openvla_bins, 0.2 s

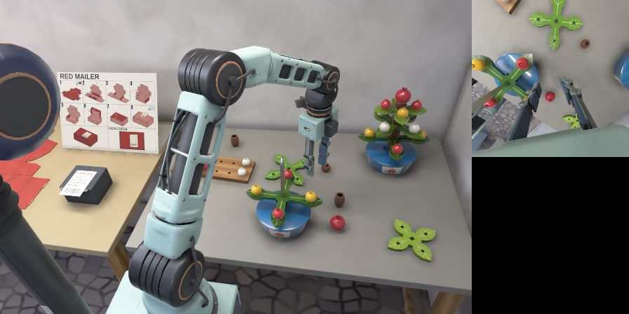R 232 20 1064, 10 76 64, 73 -50 48, 48. Base. Camera 890, -10 -76 -64

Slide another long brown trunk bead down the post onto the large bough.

158 147 136 128 128 128 89 128 128 128
